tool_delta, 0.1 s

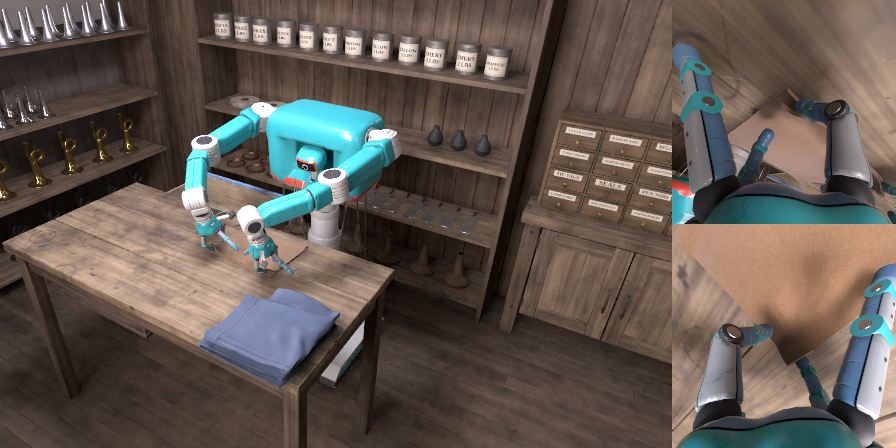R -388 939 1468, 18 94 29, -51 34 -79, 38, tips 0 -26 123, 96 0 109, 0 26 123, -96 0 108. L -190 936 1336, 19 94 28, -50 34 -80, 39, tips 0 26 123, 94 0 111, 0 -26 123, -96 0 109. Base. Camera 1774, 2 50 86, 100 -3 0

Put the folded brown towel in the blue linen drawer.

R500499497500500500507t500494500i500500499m500506500r501500501 L500499496500500500507t500506500i503500497m500494500r500500500 B500500500
